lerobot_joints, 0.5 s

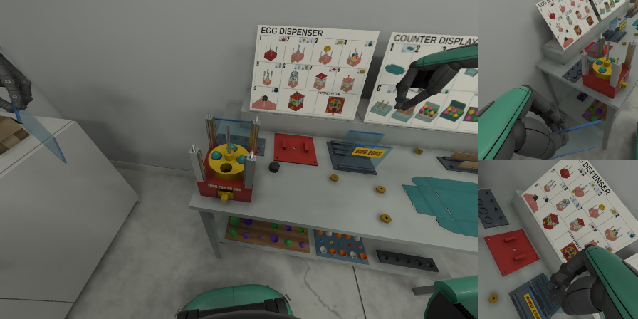R joints 114 94 -87 104 97 -73 -4, 460 -438 1087, -1 1 -100, 96 26 -1, 0, tips 15 43 124, 24 51 126, 7 51 125, -10 41 60, -22 41 55. L joints 67 61 -20 75 103 -107 -22, 477 386 1117, -27 -27 -92, -72 70 0, 0, tips 15 -39 124, 23 -51 125, 6 -53 124, -10 -43 56, -22 -42 51. Torso joints 247. Base. Head -6 41. Camera 137 -8 1297, 66 -8 -75, -11 -99 1
{"right_j1.pos": 114.0, "right_j2.pos": 93.7, "right_j3.pos": -87.0, "right_j4.pos": 104.3, "right_j5.pos": 97.1, "right_j6.pos": -73.0, "right_j7.pos": -3.7, "right_grip.pos": 0, "right_thumb_x.pos": 15.0, "right_thumb_y.pos": 42.6, "right_thumb_z.pos": 123.9, "right_index_x.pos": 23.9, "right_index_y.pos": 50.5, "right_index_z.pos": 125.6, "right_middle_x.pos": 6.5, "right_middle_y.pos": 51.3, "right_middle_z.pos": 124.5, "right_ring_x.pos": -9.8, "right_ring_y.pos": 41.4, "right_ring_z.pos": 60.1, "right_little_x.pos": -21.8, "right_little_y.pos": 40.5, "right_little_z.pos": 54.6, "left_j1.pos": 67.3, "left_j2.pos": 61.2, "left_j3.pos": -20.4, "left_j4.pos": 74.7, "left_j5.pos": 103.4, "left_j6.pos": -106.9, "left_j7.pos": -21.5, "left_grip.pos": 0, "left_thumb_x.pos": 15.2, "left_thumb_y.pos": -39.2, "left_thumb_z.pos": 123.8, "left_index_x.pos": 23.2, "left_index_y.pos": -50.9, "left_index_z.pos": 125.3, "left_middle_x.pos": 6.4, "left_middle_y.pos": -53.0, "left_middle_z.pos": 124.5, "left_ring_x.pos": -9.9, "left_ring_y.pos": -43.0, "left_ring_z.pos": 56.0, "left_little_x.pos": -21.9, "left_little_y.pos": -42.0, "left_little_z.pos": 51.0, "t1.pos": 247.2, "forward.pos": 0.0, "left.pos": 0.0, "turn_left.pos": 0.0, "pan.pos": -6.1, "tilt.pos": 41.4}

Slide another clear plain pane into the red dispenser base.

{"right_j1.pos": 114.1, "right_j2.pos": 93.9, "right_j3.pos": -86.9, "right_j4.pos": 104.6, "right_j5.pos": 97.1, "right_j6.pos": -73.1, "right_j7.pos": -3.7, "right_grip.pos": 0, "right_thumb_x.pos": 15.0, "right_thumb_y.pos": 44.8, "right_thumb_z.pos": 123.2, "right_index_x.pos": 23.6, "right_index_y.pos": 48.6, "right_index_z.pos": 125.4, "right_middle_x.pos": 6.5, "right_middle_y.pos": 50.8, "right_middle_z.pos": 124.7, "right_ring_x.pos": -9.9, "right_ring_y.pos": 41.3, "right_ring_z.pos": 60.1, "right_little_x.pos": -21.5, "right_little_y.pos": 40.5, "right_little_z.pos": 54.8, "left_j1.pos": 67.0, "left_j2.pos": 61.5, "left_j3.pos": -20.2, "left_j4.pos": 75.3, "left_j5.pos": 103.7, "left_j6.pos": -106.8, "left_j7.pos": -21.3, "left_grip.pos": 0, "left_thumb_x.pos": 19.2, "left_thumb_y.pos": -58.2, "left_thumb_z.pos": 115.8, "left_index_x.pos": 20.4, "left_index_y.pos": -39.1, "left_index_z.pos": 120.2, "left_middle_x.pos": 5.2, "left_middle_y.pos": -45.5, "left_middle_z.pos": 120.1, "left_ring_x.pos": -10.1, "left_ring_y.pos": -42.4, "left_ring_z.pos": 55.9, "left_little_x.pos": -21.1, "left_little_y.pos": -41.2, "left_little_z.pos": 51.6, "t1.pos": 247.2, "forward.pos": 51.7, "left.pos": -0.3, "turn_left.pos": -0.1, "pan.pos": -6.0, "tilt.pos": 41.4}
